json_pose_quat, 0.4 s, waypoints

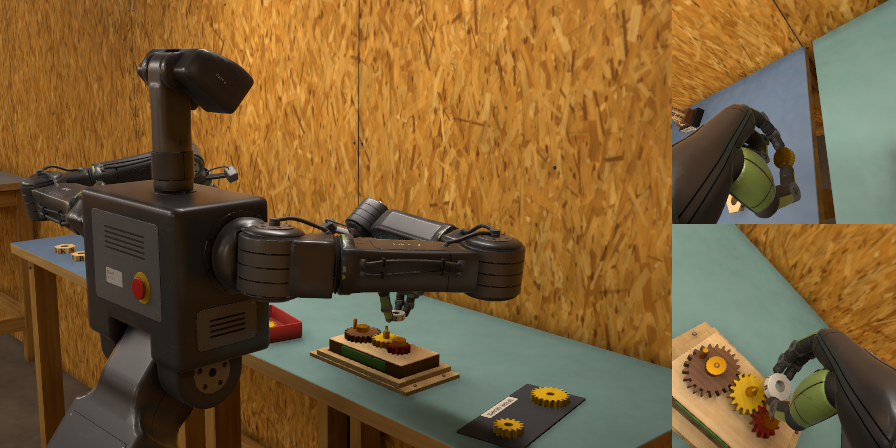R 451 -67 969, 4 1 -100, 98 19 4, 27, tips 15 24 124, 24 66 125, 7 66 125, -10 42 56, -22 42 51. L 425 450 1022, 0 -1 -100, -94 -34 1, 10, tips 18 -29 106, 18 -64 108, 7 -45 63, -10 -43 56, -22 -42 51. Base. Camera -696 -1158 1453, 66 72 -20, 74 -67 0
{"right": {"position": [0.451, -0.067, 0.969], "rotation": [0.015, 0.636, 0.772, 0.017], "gripper": 0.027, "thumb": [0.015, 0.024, 0.124], "index": [0.024, 0.066, 0.125], "middle": [0.007, 0.066, 0.125], "ring": [-0.010, 0.042, 0.056], "little": [-0.022, 0.042, 0.051]}, "left": {"position": [0.425, 0.450, 1.022], "rotation": [0.004, 0.817, -0.576, 0.001], "gripper": 0.010, "thumb": [0.018, -0.029, 0.106], "index": [0.018, -0.064, 0.108], "middle": [0.007, -0.045, 0.063], "ring": [-0.010, -0.043, 0.056], "little": [-0.022, -0.042, 0.051]}, "base": [0.000, 0.000, 0.000]}

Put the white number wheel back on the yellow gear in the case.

{"right": {"position": [0.442, -0.052, 0.952], "gripper": 0.012, "thumb": [0.016, 0.035, 0.122], "index": [0.023, 0.060, 0.123], "middle": [0.007, 0.060, 0.123], "little": [-0.021, 0.041, 0.052]}, "left": {"gripper": 0.000, "thumb": [0.017, -0.035, 0.103], "index": [0.020, -0.055, 0.104], "ring": [-0.010, -0.042, 0.056], "little": [-0.021, -0.041, 0.051]}}
